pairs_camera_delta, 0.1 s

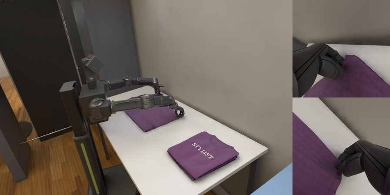R 274 155 1521, 10 91 39, 88 -26 40, 1, tips 13 36 102, 17 49 105, 4 50 104, -10 47 103, -24 48 92. L 140 -33 1982, 12 91 39, -18 40 -90, 2, tips 13 -35 102, 18 -49 105, 3 -50 105, -10 -46 102, -24 -47 92. Base. Camera 804, -12 -91 -41

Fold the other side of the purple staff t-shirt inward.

R: position x=+0 y=+0 z=+0 grip=-1 thumb thumb_x=+2 thumb_y=+13 thumb_z=-6 index index_x=+0 index_y=-8 index_z=-3 middle middle_x=+0 middle_y=-5 middle_z=-2 ring ring_x=+0 ring_y=-2 ring_z=+0 little little_x=+1 little_y=-1 little_z=+0 | L: position x=+0 y=+2 z=+1 rotation rx=-0.1 ry=+0.0 rz=+0.1 grip=-2 thumb thumb_x=+1 thumb_y=-15 thumb_z=-6 index index_x=-1 index_y=+10 index_z=-4 middle middle_x=+0 middle_y=+4 middle_z=-1 ring ring_x=+0 ring_y=+1 ring_z=+0 little little_x=+0 little_y=+1 little_z=+0 | base forward=+0 left=+0 turn_left=+0.0
